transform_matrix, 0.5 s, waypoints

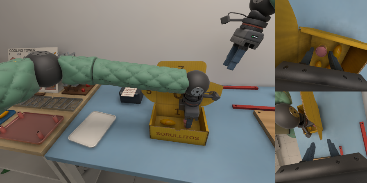R 878 -297 1071, -15 30 -94, 99 7 -13, 40. L 793 -176 845, 17 2 -98, -98 -8 -17, 49. Camera 304 -144 1310, 78 30 -55, 30 -95 -9
right matrix: -0.026 0.989 -0.146 0.878 0.951 0.069 0.302 -0.297 0.308 -0.131 -0.942 1.071; gripper: 0.040
left matrix: 0.079 -0.982 0.173 0.793 -0.997 -0.077 0.018 -0.176 -0.005 -0.174 -0.985 0.845; gripper: 0.049

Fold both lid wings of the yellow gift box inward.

right matrix: -0.026 0.989 -0.145 0.877 0.951 0.070 0.301 -0.297 0.308 -0.130 -0.943 1.071
left matrix: 0.083 -0.981 0.173 0.775 -0.997 -0.081 0.017 -0.111 -0.002 -0.174 -0.985 0.963
